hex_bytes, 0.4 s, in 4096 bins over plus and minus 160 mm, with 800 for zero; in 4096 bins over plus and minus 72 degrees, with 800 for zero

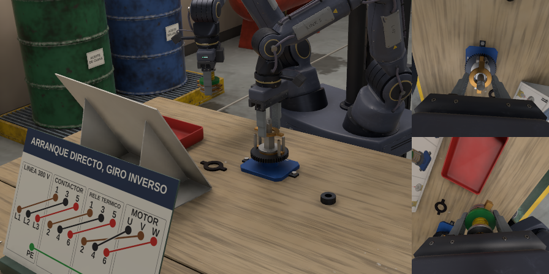R -24 596 1683, 0 100 0, 13 0 99, 57. L 125 642 1472, 0 100 0, -64 0 -77, 53. Base. Camera 759, -2 41 91, 100 6 0

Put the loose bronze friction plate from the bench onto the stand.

8008008008008008009748048058E28008008009AA800800800
